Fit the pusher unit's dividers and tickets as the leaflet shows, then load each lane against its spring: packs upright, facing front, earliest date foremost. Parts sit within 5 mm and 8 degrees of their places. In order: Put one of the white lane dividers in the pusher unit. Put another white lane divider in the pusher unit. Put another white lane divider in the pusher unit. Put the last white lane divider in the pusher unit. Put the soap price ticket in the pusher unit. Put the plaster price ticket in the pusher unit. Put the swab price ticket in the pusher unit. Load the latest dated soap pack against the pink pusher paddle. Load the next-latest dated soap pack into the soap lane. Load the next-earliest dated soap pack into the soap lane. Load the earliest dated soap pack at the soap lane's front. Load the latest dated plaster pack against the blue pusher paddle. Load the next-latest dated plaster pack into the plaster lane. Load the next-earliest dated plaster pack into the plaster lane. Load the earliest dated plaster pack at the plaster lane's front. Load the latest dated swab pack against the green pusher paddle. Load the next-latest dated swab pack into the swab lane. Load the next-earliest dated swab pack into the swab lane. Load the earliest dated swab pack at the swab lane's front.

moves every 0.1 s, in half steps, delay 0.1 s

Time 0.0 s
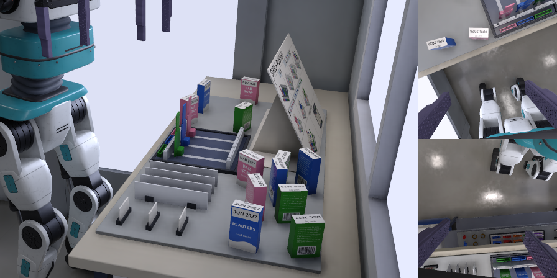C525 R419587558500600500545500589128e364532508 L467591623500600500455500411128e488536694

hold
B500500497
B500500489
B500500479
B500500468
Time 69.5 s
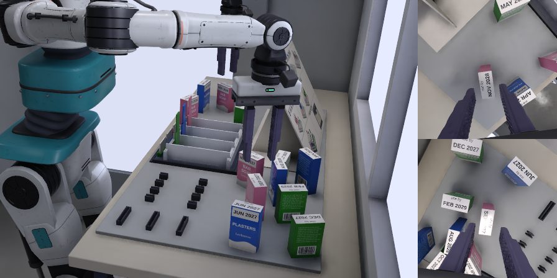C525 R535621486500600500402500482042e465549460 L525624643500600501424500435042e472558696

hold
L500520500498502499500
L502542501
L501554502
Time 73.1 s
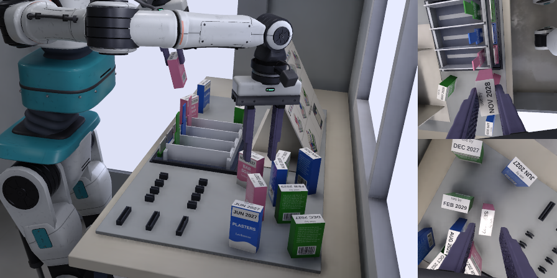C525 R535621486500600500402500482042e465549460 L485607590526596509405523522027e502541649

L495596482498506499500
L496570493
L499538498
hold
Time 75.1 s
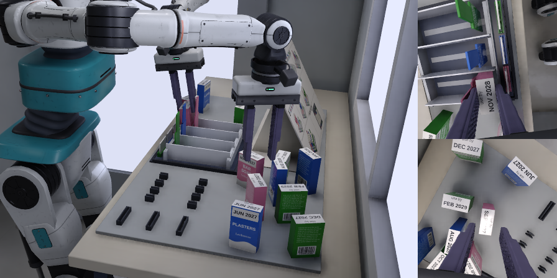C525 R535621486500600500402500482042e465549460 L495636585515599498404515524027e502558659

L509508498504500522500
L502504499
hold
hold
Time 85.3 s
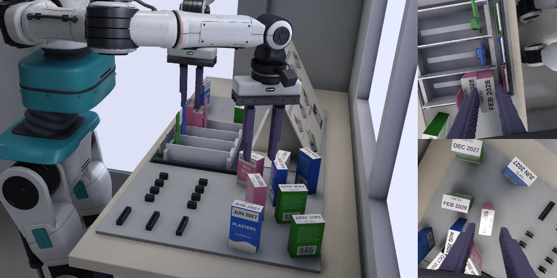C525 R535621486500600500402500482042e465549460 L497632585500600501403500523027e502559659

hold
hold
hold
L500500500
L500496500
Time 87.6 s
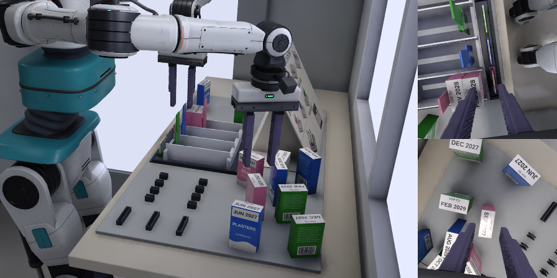C525 R535626486500600500402500482042e465551460 L490632587500600500403500523037e501559661

R502550501
R500540500
R500522500
hold
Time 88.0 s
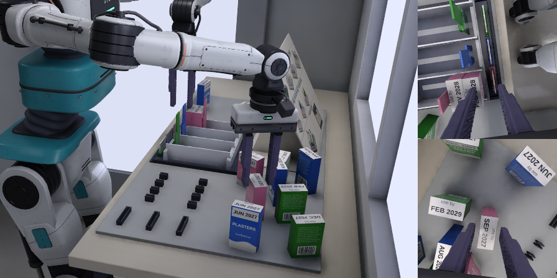C525 R535637486499600500402499482042e466556461 L490632587500600500403500523037e501559661

hold
R500500500500498500484
hold
hold
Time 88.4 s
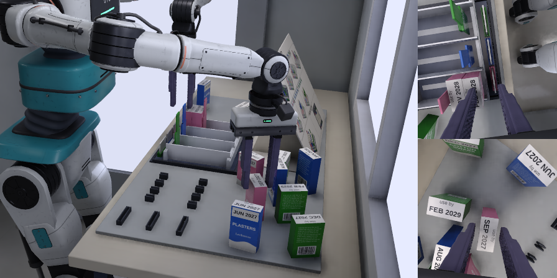C525 R535638486500600500402500481040e466556461 L490632587500600500403500523037e501559661

hold
R500500500500500500497
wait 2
R500468500 L501472504500494500500
R497432503500498500500 L503442511500486500500
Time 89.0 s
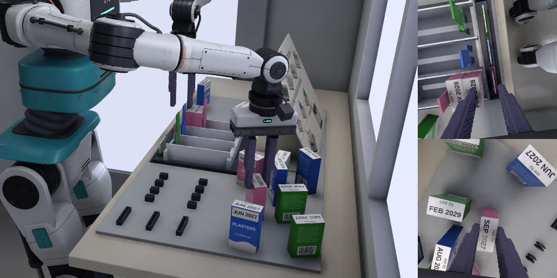C525 R535637486500600500402500481028e466555461 L490632587500600500403500523037e501558661

R486400510501490498500 L508440530500466500500
R473386519500482500500 L513458548499446502500
R459388531498470499500 L515478561499430502500
R443402543498458499500 L517494568502422501500e459492565
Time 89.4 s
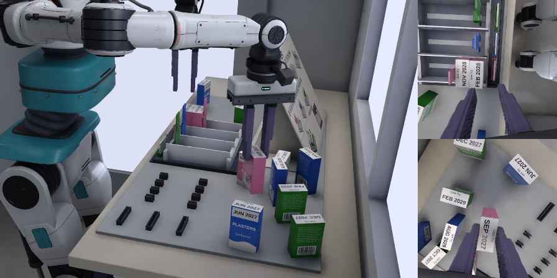C525 R532618489501600500403501474028e463548459 L492621593500600500400500498037e497554668

R427420555498444499500 L519500568502420501500
R414440564498436501500e472466487 L519500568500418500500
R406462570496430501500 L518500570500418500500
R402480575498426499500 L518500570502418501500
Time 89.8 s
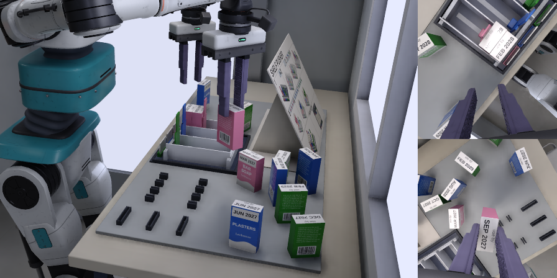C525 R517600500502600498422501438028e456539455 L496620608500600499420499440037e487554683

R399492578499424498500 L519500568502418501500
R401498579499424498500 L519500568502420501500
R407500587500422500500 L518500570500420500500
R417502594500418500500e525482527 L520500571501418498500
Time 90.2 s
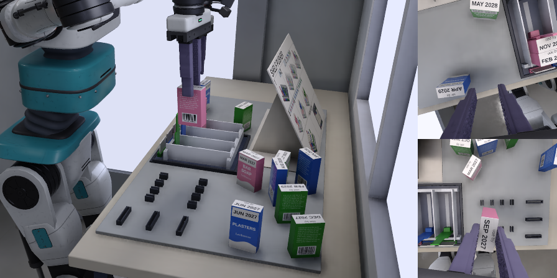C525 R495596517507600497468500405028e454537454 L501620623499600500471499404037e475556694

R430502600502418499500 L520500571502418501500
R445502605502418499500 L519500568502418501500
R464502612502416499500 L519502568500420500500
R482502620504418499500 L518502570500420500500
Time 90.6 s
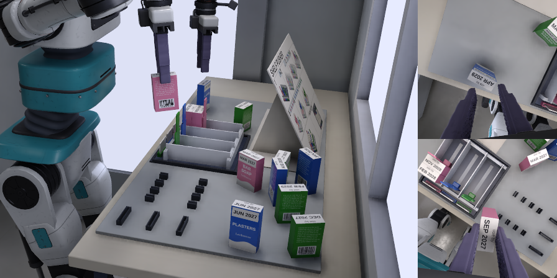C525 R480597539509600502530499405028e462533464 L505620639500600499534500406037e464558702

R506502625504420499500 L518500570502418501500
R524510622504424499500 L518500566502422499500
R532532616505430497500e547528594 L515500553501438498500
R531556605505436497500 L511500539500456500500
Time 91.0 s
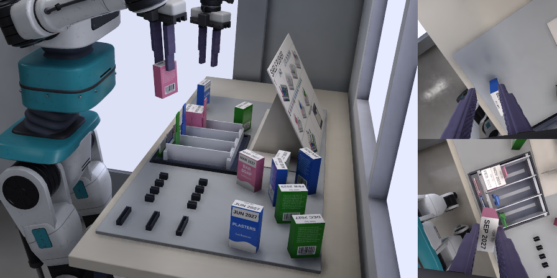C525 R482598569506599509584500445028e479536490 L510620656500600500586500449037e453559706

R524582580504452499500 L506500521500476500500
R517602553504468499500
R510594528504482499500
R505570510
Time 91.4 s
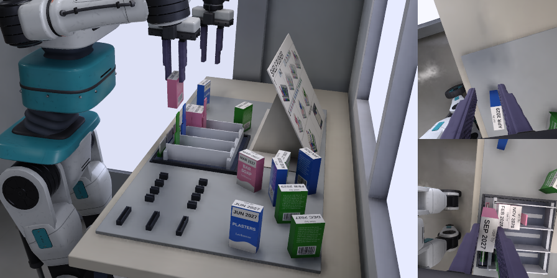C525 R486617584503599513597500476028e485549501 L511620660500600499593500463037e452559706

R503538503
hold
hold
hold
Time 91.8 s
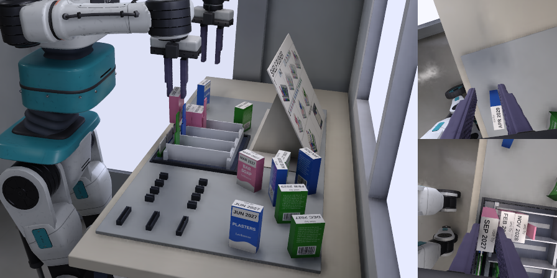C525 R487624585503599514597500477028e485552501 L511620660500600499593499462037e452559706

R523504494
R543506488499500498500
R547504483
R548504479
